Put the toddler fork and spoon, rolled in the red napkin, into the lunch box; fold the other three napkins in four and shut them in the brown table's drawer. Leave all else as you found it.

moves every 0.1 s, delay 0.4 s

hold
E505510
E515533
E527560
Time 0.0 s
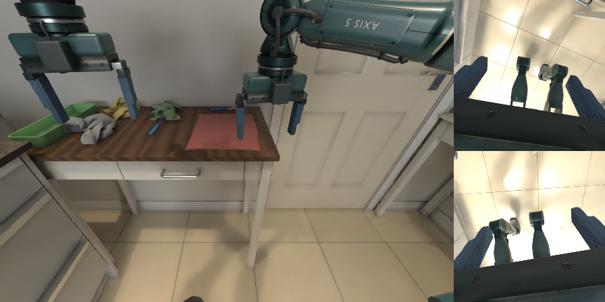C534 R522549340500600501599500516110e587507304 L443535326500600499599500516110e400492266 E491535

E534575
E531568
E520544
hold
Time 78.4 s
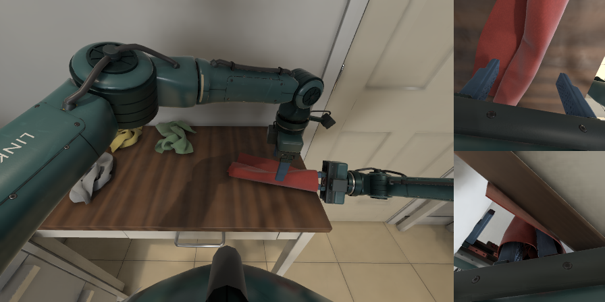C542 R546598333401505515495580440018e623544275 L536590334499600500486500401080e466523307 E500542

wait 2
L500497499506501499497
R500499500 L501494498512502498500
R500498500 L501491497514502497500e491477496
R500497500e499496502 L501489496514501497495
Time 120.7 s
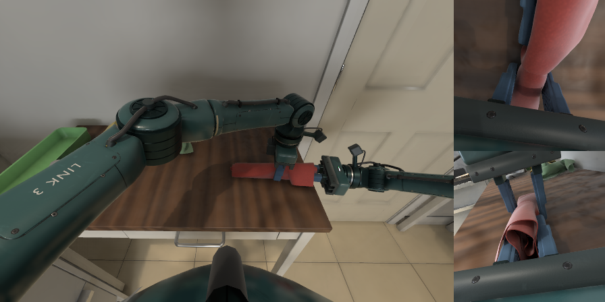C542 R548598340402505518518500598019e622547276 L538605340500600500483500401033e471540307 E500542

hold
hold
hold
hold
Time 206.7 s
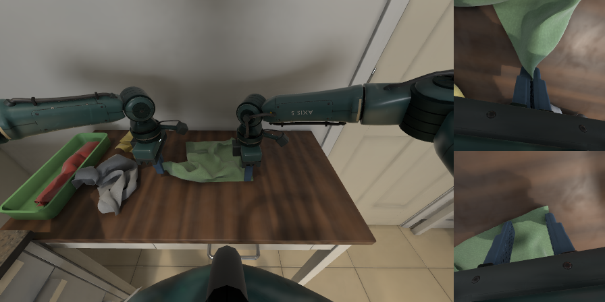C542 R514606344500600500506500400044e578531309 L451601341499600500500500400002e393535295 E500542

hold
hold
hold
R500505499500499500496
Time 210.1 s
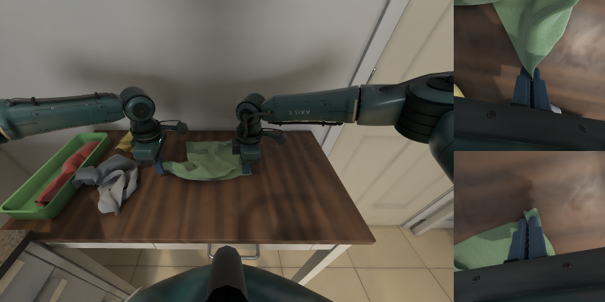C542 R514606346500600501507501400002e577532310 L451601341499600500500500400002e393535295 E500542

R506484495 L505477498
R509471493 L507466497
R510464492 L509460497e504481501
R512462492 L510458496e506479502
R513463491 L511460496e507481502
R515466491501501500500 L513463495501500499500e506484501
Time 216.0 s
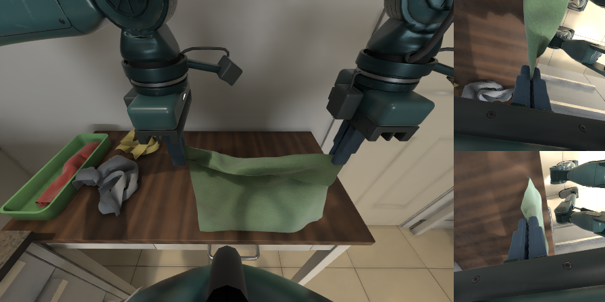C542 R546553305500600500500500400002e615509277 L480555305500600500501500400002e406509297 E500542

R500514516e497503505 L499513516
R500514516 L500513517
R500513517 L500513516
R500513517 L500513517
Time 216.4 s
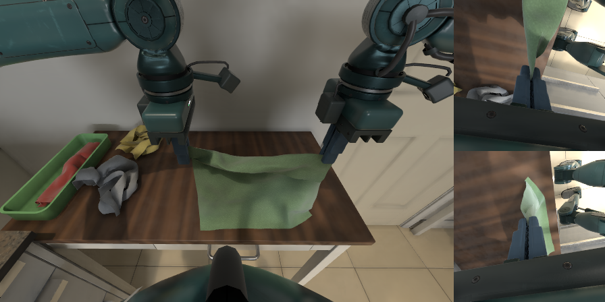C542 R546559311500600500500500400002e614512280 L480561311500600500501500400002e406513299 E500542

R500513517 L500513517
R500514517 L500514517
R500514517 L500513518
R500514518 L500514518
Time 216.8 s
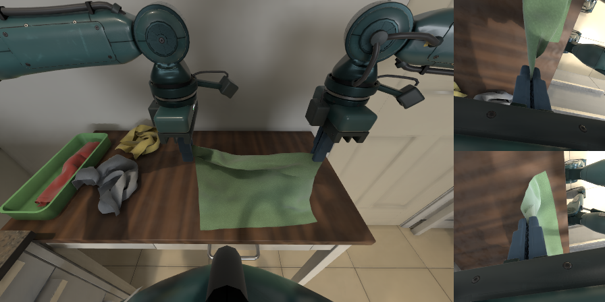C542 R546564319500600500500500400002e612513283 L480566319500600500501500400002e407515300 E500542

R500514518 L499514518
R500516519 L499516519
R500517520 L500516521
R500518521e492505510 L500518521e508508505
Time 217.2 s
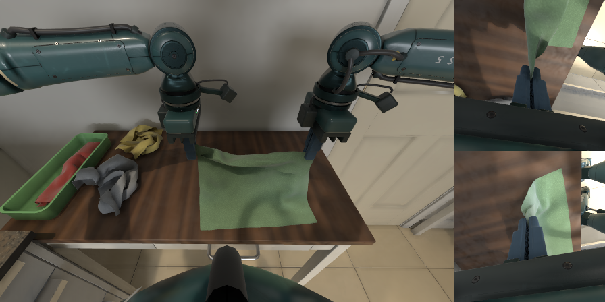C542 R546570326500600500500500400002e610516287 L480572326500600500501500400002e409519302 E500542

R501519522e491505510 L500519522e508507505
R500520522 L500520522
R500520521 L499519522
R500517520 L500517520
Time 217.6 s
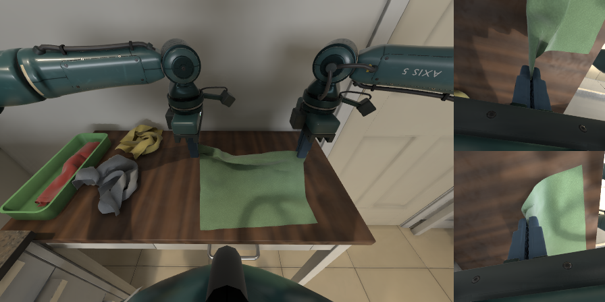C542 R546577335500600500500500400002e607519291 L480579335500600500501500400002e411523305 E500542

R500515518 L500515518
R500513514 L500513515
R500510511 L500509511
R500505506 L500505506
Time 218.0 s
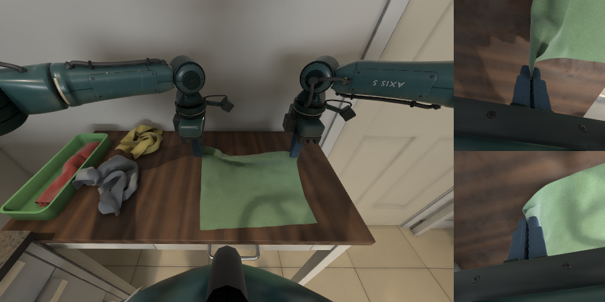C542 R546586344500600500500500400002e603523296 L480588344500600500501500400002e415528307 E500542

hold
R500500500
hold
hold
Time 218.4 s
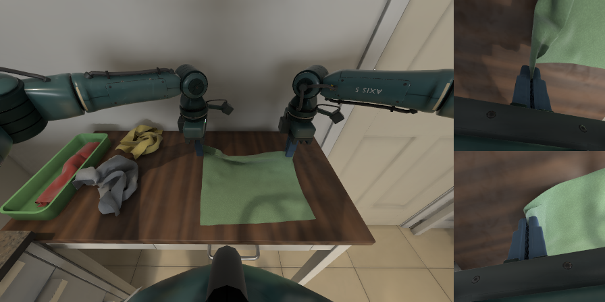C542 R546592351500600500500500400002e599526299 L480593351500600500501500400002e418531309 E500542

R501496494498500500500 L500496495496501500500
R503491488497500500500 L501493489492501500500
R504489485497500500500 L503491485491500500500
R503489483496500500500 L503492483491500500500
R502493482495500500500 L503495482490500500500
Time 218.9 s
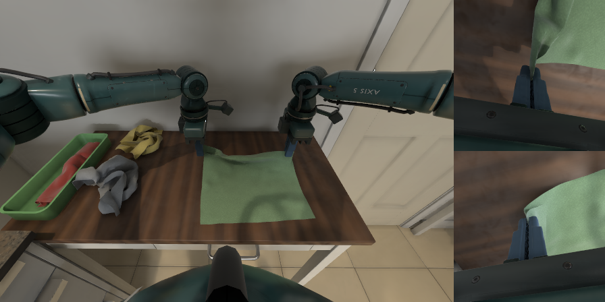C542 R546592351500600500500500400002e599526299 L480594351500600500501500400002e418532309 E500542

R502497483496501500500 L502499481490500500500e503499501
R503499483496500500500 L502500480490500500500
R502499483496500500500 L502500480490500500500
R502499483495500500500 L501500480490500500500
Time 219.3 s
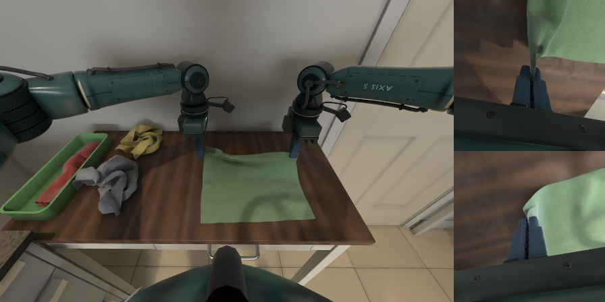C542 R547588345500600496500496400002e602524297 L481590345500599488500488401002e419531309 E500542

R502500483495500499500e504496496 L501500480490500500500
R502500483496500500500 L501500479490500500500
R501499484496500500500 L502500479490500500500
R502500485496500500500 L502500480490500500500
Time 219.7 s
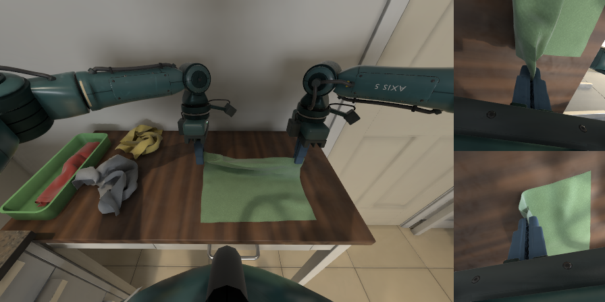C542 R548587338500599490500490401002e605524294 L482590337500596473500473404002e420532309 E500542

R502501486497500500500 L502502481491500500500
R502502486497500500500 L501503481491500500500
R501502487496500500500 L501503481491500500500
R501502487496500500500 L501504482491500500500
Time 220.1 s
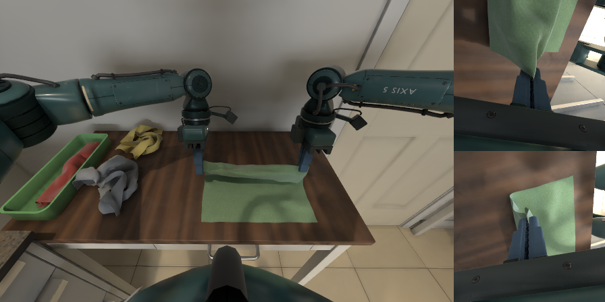C542 R549587330500599483500483401002e607524293 L482590328500591459500459409002e419534309 E500542

R501502487497500500500 L502505482491500500500e500506501
R501502488497500500500 L502504482491500500500e500504501
R501502488497500500500 L501504482492500500500
R501502487497500500500 L501505483494500500500
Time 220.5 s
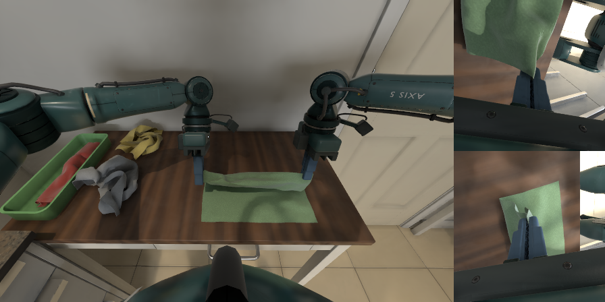C542 R550588324500598479500479402002e609524291 L483591319500585447500447415002e419537309 E500542

R501502486498500500500 L501505484495500500500
R501504486498500500500 L501505485496500500500
R501504487497500500500 L501506485496500500500
R501503489497500500500 L501505487496500500500
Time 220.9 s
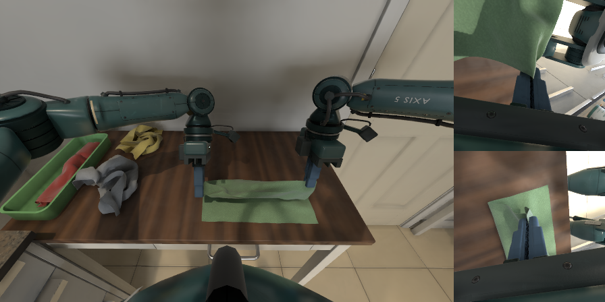C542 R550589319500597474500474403002e611525289 L484592311500578437500437422002e419540309 E500542

R501502491498500500500 L500503490496500500500
L500501495
R500500499
R500500500
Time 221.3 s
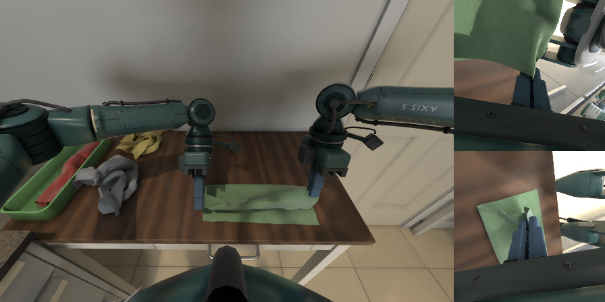C542 R551590313500596471500471404002e613526288 L484595305500573432500432427002e417543309 E500542

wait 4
R500500499495500500500
R500500499491500500500e493499507
R500500499489500500500 L500501500499500500500
R499499499489500500500
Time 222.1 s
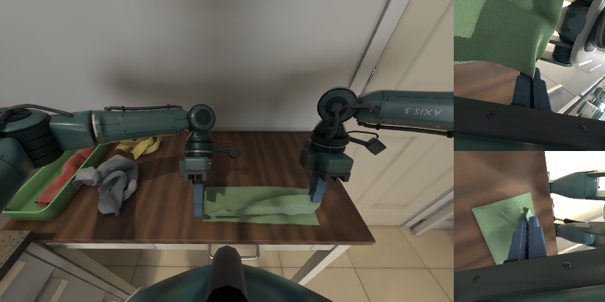C542 R551591310500595469500469405002e613527287 L484596302500571429500429429002e417545309 E500542

R500500499489500500500 L500500501499500500500
R500500499490500500500
R500500499490500500500 L500500501499500500500
R500500499489500500500
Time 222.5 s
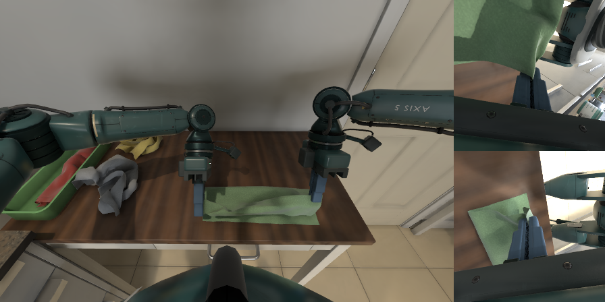C542 R551590310500591459500459409002e611527289 L484596302500571429500429429002e417545309 E500542

R500500500489500500500
R500500500489500500500 L501500500499500500500
R500500500489500500500
R500500500490500500500
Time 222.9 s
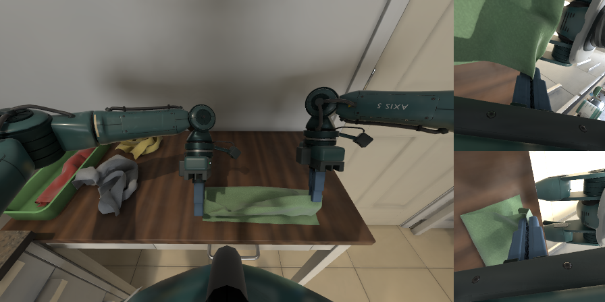C542 R551590310500584445500445416002e608529293 L484596302500570428500428430002e418545309 E500542

R500499500490500499500 L500500501
R500499500489500500500 L500500501499500500500
R500499500489500500500
R500499500490500500500
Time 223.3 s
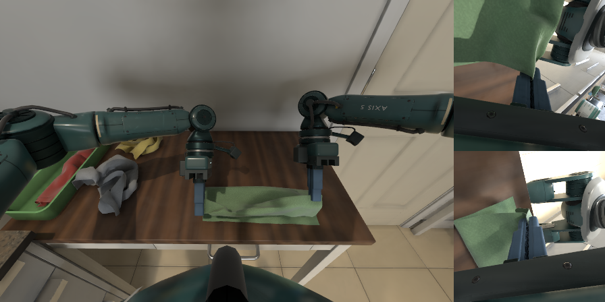C542 R551590310500573432500432427002e604532297 L484596302500569428500428431002e418545309 E500542

R500499499
hold
R500499500500500500500
hold
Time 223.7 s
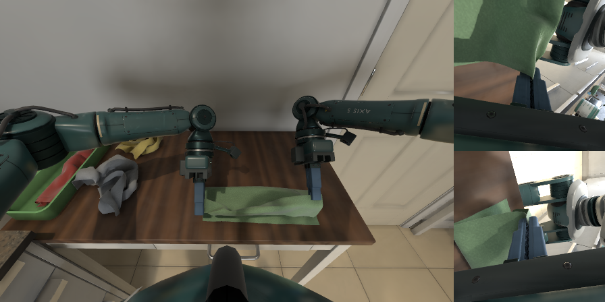C542 R551590310500561421500421439002e600535300 L484596303500568427500427432002e418546309 E500542

R500501500
R500504499 L500501501
R500507499 L500503502
R500509499499499500500e498502501 L500503503499499500500
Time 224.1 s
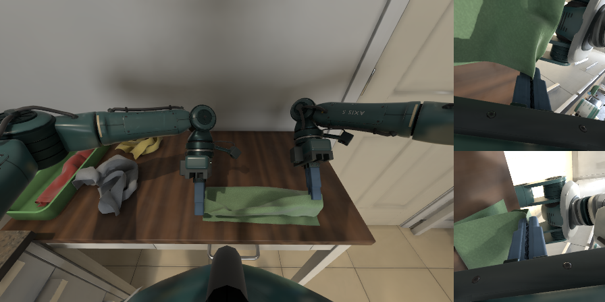C542 R551589310500557418500418443002e599536301 L485596303500568427500427432002e418546309 E500542

R500509499500499500500e497501502 L500503503
R500507501503500500500 L500501504
R500504504505500500500 L500499506
R500501506505500500500 L500496508
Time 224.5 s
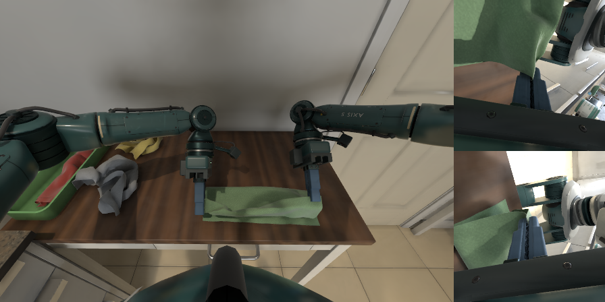C542 R551592309500557418500418443002e598537301 L484597303500568427500427432002e419546309 E500542

R500502507505500500500 L499496508
R500502508506500500500 L500496508
R500502509506500500500 L500496509
R499502508506500500500 L500497509
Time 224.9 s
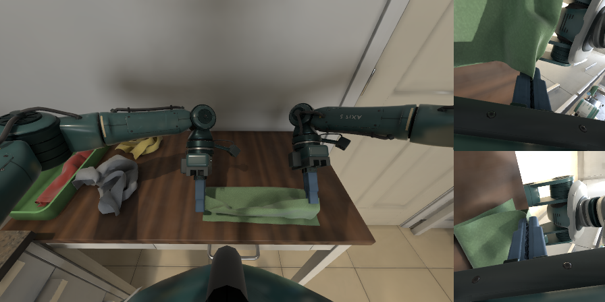C542 R551594310500561421500421439002e598537301 L485596306500568427501427432002e419546309 E500542

R499502508506500500500 L500497508
R500501508508500500500 L500498508e505494502
R500502509509500500500 L500499508e504495501
R500502508510500500500 L500499508
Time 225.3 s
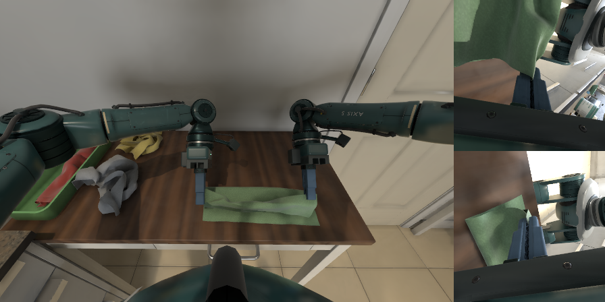C542 R551595314500567426500426433002e598536301 L484595309500568426501426432002e421546310 E500542

R500502508510500500500 L500499507
R500502507510500500500 L500500506
R500502506510500500500 L500500505
R500503504510500500500 L500501501
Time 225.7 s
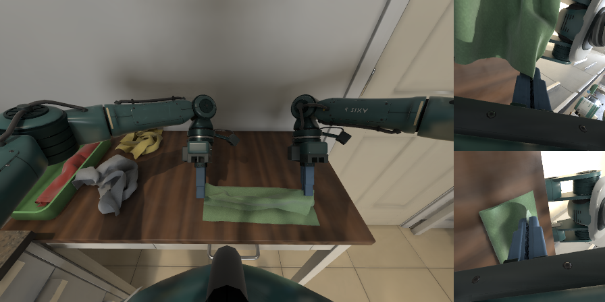C542 R551596318500576435500435424002e599534300 L484594313501568427501427432002e423544310 E500542

R500503502509500500500 L500504498
R500504500509500500500 L500506496
R500505500509500500500 L500507494
R501506499509500500500 L500507493
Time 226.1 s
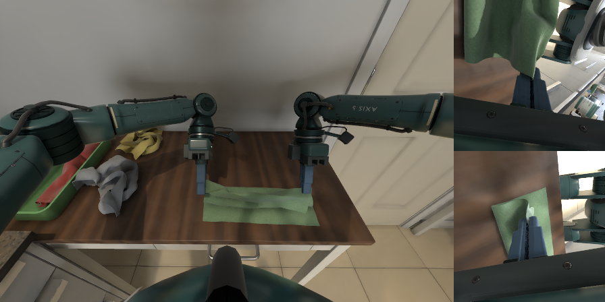C542 R551597320501585447500447415002e602532298 L484594315500568427501427432002e425545311 E500542

R500506499509500500500 L499508493
R500506499509500500500 L500508493
R500505500509500500500 L500508494
R500505500509500500500e507496493 L500507495
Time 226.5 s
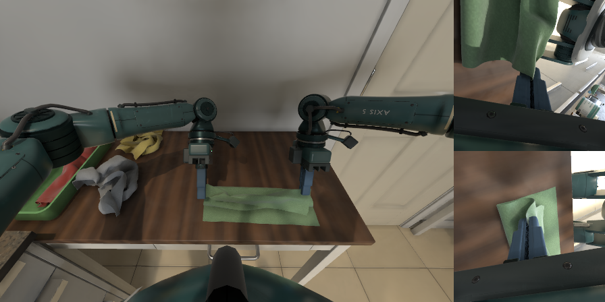C542 R551599321501591459500459409002e605531296 L485597313500568427500427432002e424546311 E500542

R500505499509500500500e507497493 L500507495
R500506498509500500500e507498493 L500507494
R500505499510500501500 L500508494
R500505499510500500500 L499507495
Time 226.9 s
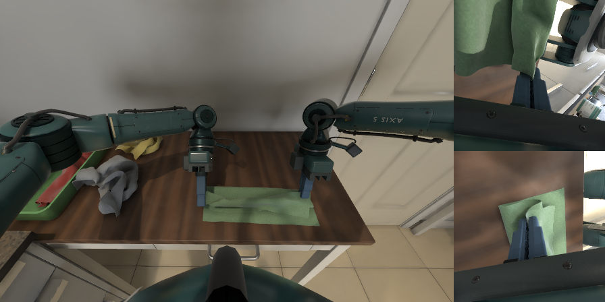C542 R551601320501596472500472404002e609531293 L484600310500568427501427432002e423548310 E500542

R501505499509500500500 L499506496
R500504500509500500500 L500505496
R500503500508500500500 L500504497
R500501500505500500500
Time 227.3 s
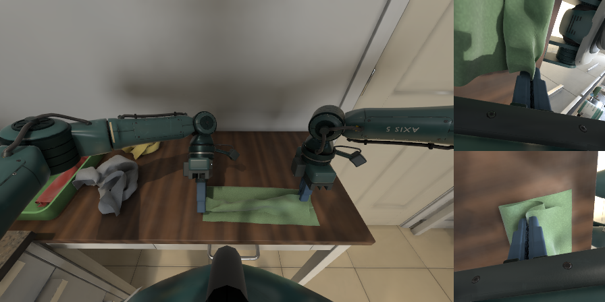C542 R551604320500599487500487401002e612529289 L484603308500568427501427432002e422549309 E500542

L500501500
hold
hold
R500500499500500500510
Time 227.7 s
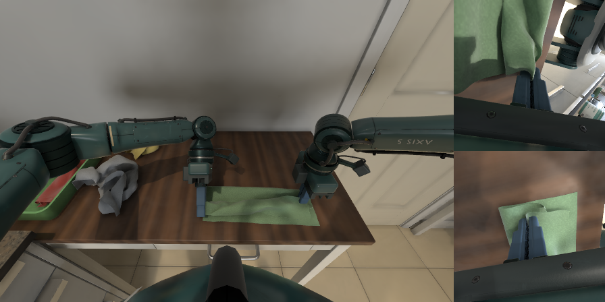C542 R551605320500600499500499400002e614530287 L484605306501568427501427432002e421551309 E500542

R500500498500500500519
R500500497
R500499497500500500514
R500499497
R500499496500500500509
